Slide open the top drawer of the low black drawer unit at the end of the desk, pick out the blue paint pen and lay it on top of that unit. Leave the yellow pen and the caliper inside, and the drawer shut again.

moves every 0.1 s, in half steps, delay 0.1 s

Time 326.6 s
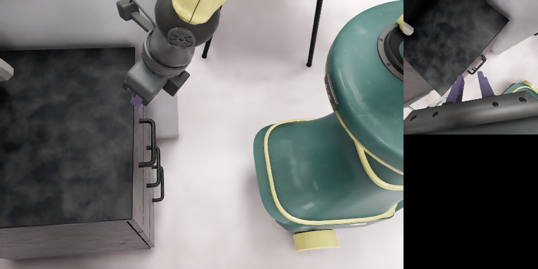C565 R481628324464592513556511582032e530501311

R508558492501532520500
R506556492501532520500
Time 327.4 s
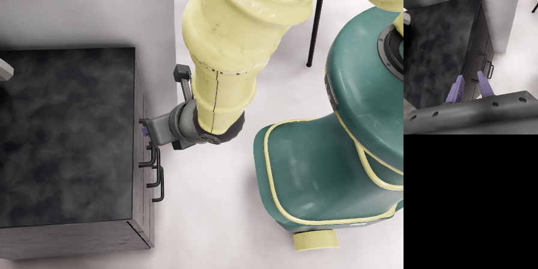C565 R483653321450579535583532546032e516529292

R502558492501532520500
R502556492501532520500
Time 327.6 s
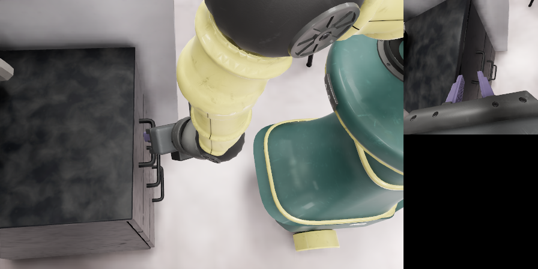C565 R484658320449577539585537538032e515533290

R502556492499532518500
R502556492499532518500
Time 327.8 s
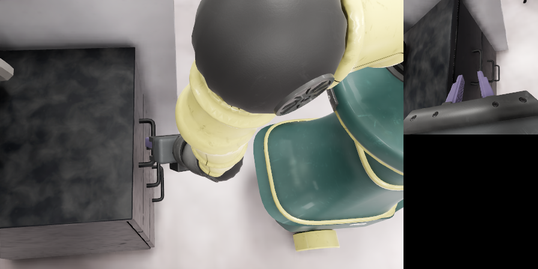C565 R484664320449573546586543528032e513542285

R502552492501530518500
R502544494501524514500
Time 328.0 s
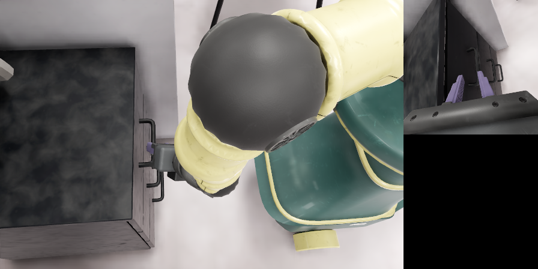C565 R484672319450568553585551515032e513554280

R502534494499518510500
R500522496500512508500
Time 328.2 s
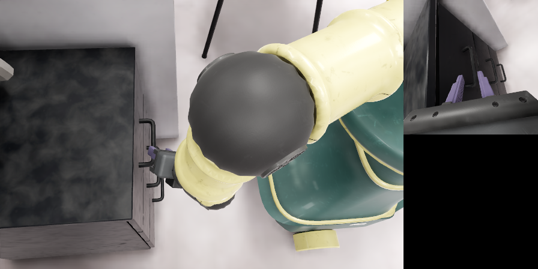C565 R484675318451567556584553510032e513557279

R500512498500506504500
R500504498500502502500
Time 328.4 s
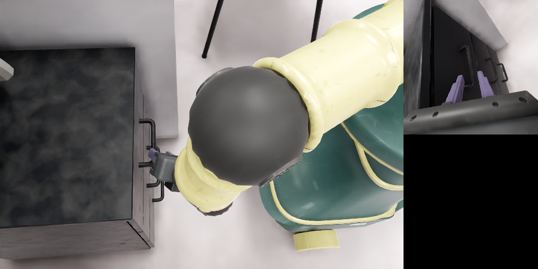C565 R484677318452565558583556507032e513560278

hold
R500500500
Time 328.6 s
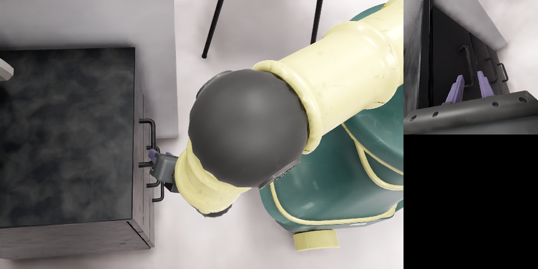C565 R484678318451565558583556506032e513561278

hold
R494506508
R487518517
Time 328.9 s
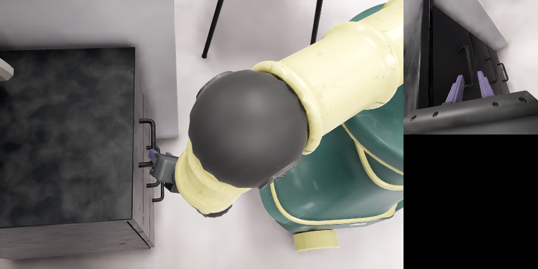C565 R484678318451565558583556506032e513561278

R483528523
R481530525
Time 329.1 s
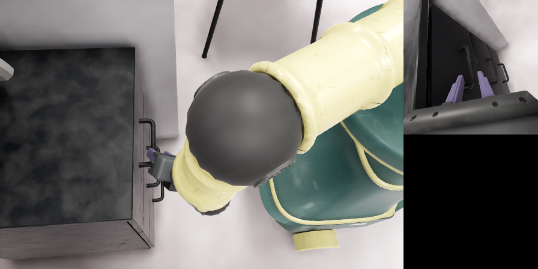C565 R482680320452565558583556506032e511565280

R481526523
R483520519
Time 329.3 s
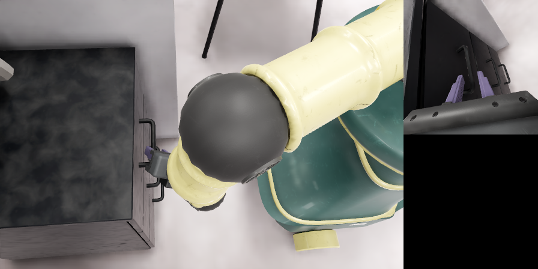C565 R480684323452565558583556506032e510568282

R491512514
hold
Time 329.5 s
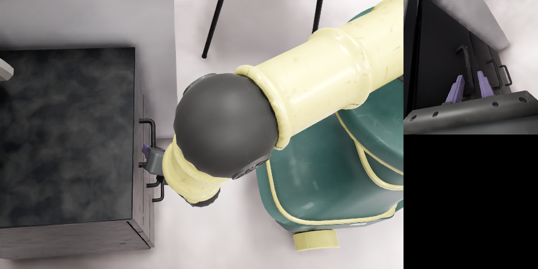C565 R479685324452565558583556506032e510569283

R500500500
R500500500500500500468
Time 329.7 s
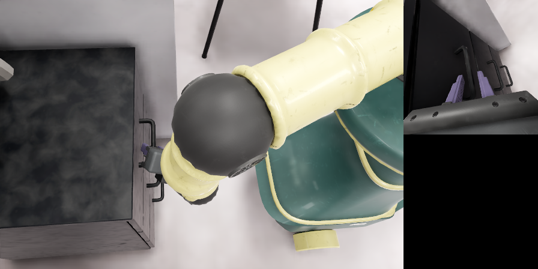C565 R478686325451565558583556506032e509570283

R500500500
hold
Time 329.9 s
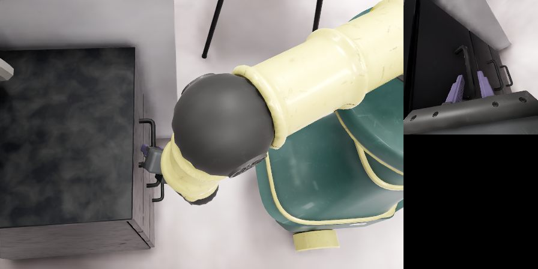C565 R478686325451565558583556506017e509570283

hold
hold
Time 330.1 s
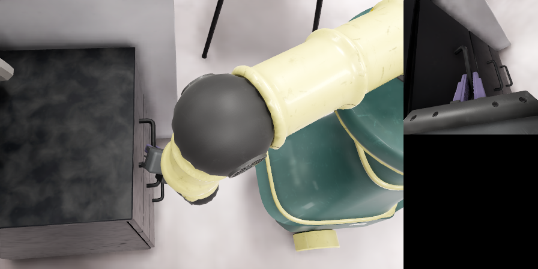C565 R478686325452565558583556506011e509570283

Re513500477
Re527504455
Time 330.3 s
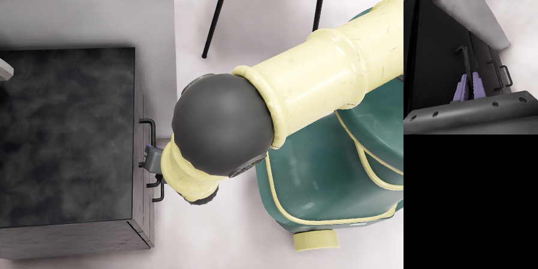C565 R478686325452565558583556506011e509570283

Re535512444
Re542514440
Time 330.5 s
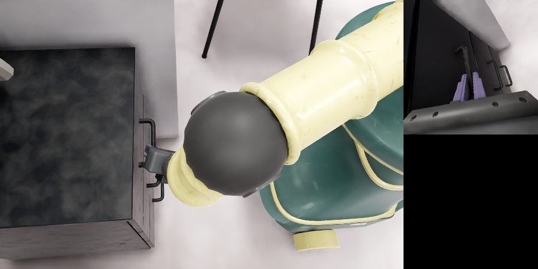C565 R478686325452565558583556506011e512570279

hold
R500498498e543522448
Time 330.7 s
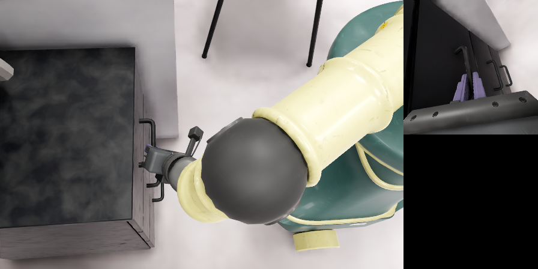C565 R479686325452565558583556506011e517573271

Re558534435
Re555534443
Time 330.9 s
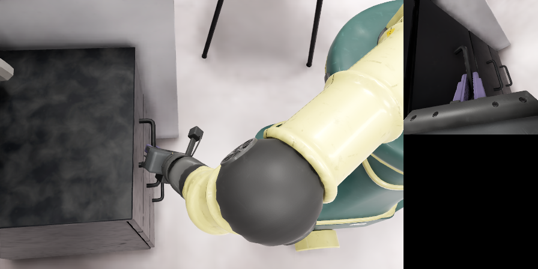C565 R479686325452566558583556506011e520574268

R508498498e542522458
R524498499e525508475
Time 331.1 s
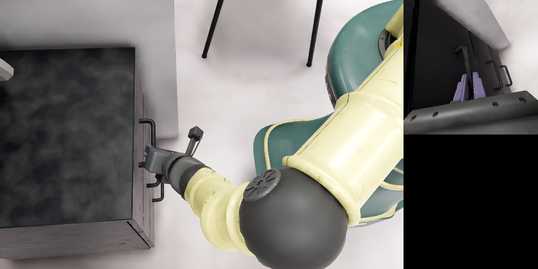C565 R479686325452565558583556506011e527579260

R550498501e515494485
R582498503e513494489
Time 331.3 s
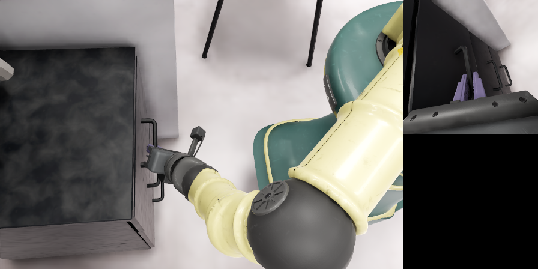C565 R483686325451565558582556506011e528578259

R598498504e515494487
R602498504e519498483
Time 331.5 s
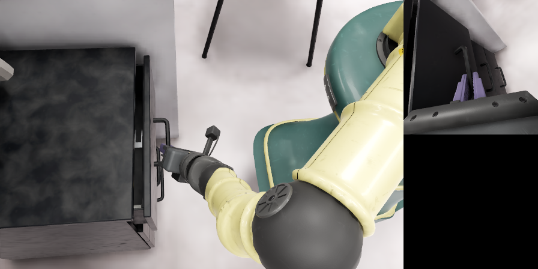C565 R493686326451565558582557506011e530578258

R602498504e534510472
R600498504e540516468
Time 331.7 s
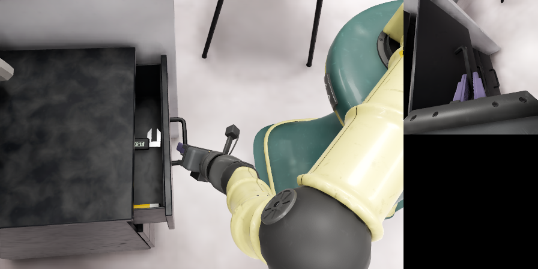C565 R501686327451565558582556506011e531578257

R602500504e540522472
R602500504e535522476
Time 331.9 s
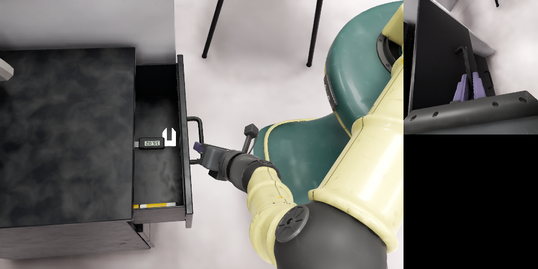C565 R514686328451565558582557506011e536581253

R604500504e537528478
R602500504e543532476
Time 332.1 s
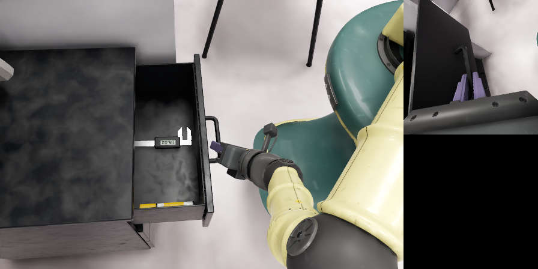C565 R524686329451565558582557506011e540584251

R604500504e548532475
R602500502e554534475
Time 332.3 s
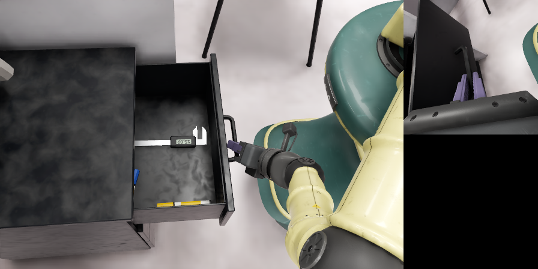C565 R535686329451565558582557506011e545588249

R602500502e555536477
R600500502e557536479
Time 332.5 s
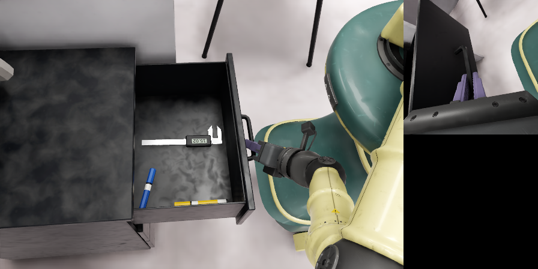C565 R543686330451565558582557506011e548590247

R594500501e559534481
R582500501e553528485
